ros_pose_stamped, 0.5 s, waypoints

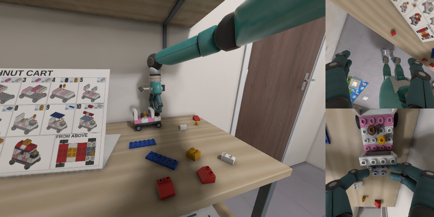R 571 -434 73, 0 -2 -100, 91 -42 0, 39, tips 0 -29 129, 12 27 131, -12 27 131. L 456 220 342, 0 0 -100, 0 -100 0, 126, tips 0 75 145, 12 -74 147, -12 -74 147. Base. Head -46 15. Camera 170 -67 237, 67 -69 -27, -72 -70 0
right_pose: {position: {x: 0.5712, y: -0.4337, z: 0.0729}, orientation: {x: 0.843, y: 0.538, z: -0.006, w: 0.006}}
right_gripper: {position: 0.0394}
right_thumb: {thumb_x: 0.0000, thumb_y: -0.0292, thumb_z: 0.1295}
right_index: {index_x: 0.0115, index_y: 0.0272, index_z: 0.1306}
right_middle: {middle_x: -0.0115, middle_y: 0.0272, middle_z: 0.1308}
left_pose: {position: {x: 0.4561, y: 0.2204, z: 0.3423}, orientation: {x: 1.000, y: 0.002, z: 0.002, w: 0.001}}
left_gripper: {position: 0.1261}
left_thumb: {thumb_x: 0.0000, thumb_y: 0.0751, thumb_z: 0.1454}
left_index: {index_x: 0.0115, index_y: -0.0740, index_z: 0.1466}
left_middle: {middle_x: -0.0115, middle_y: -0.0741, middle_z: 0.1465}
base: {forward: 0.0000, left: 0.0000, turn_left: 0.000}
head: {pan: -0.801, tilt: 0.268}

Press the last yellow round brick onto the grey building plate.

right_pose: {position: {x: 0.5683, y: -0.4365, z: 0.0961}, orientation: {x: 0.843, y: 0.538, z: -0.006, w: 0.005}}
right_gripper: {position: 0.0337}
right_thumb: {thumb_x: 0.0000, thumb_y: -0.0226, thumb_z: 0.1295}
right_index: {index_x: 0.0115, index_y: 0.0240, index_z: 0.1306}
right_middle: {middle_x: -0.0115, middle_y: 0.0240, middle_z: 0.1308}
left_pose: {position: {x: 0.4561, y: 0.2201, z: 0.3419}, orientation: {x: 1.000, y: 0.002, z: 0.001, w: 0.001}}
head: {pan: -0.799, tilt: 0.269}
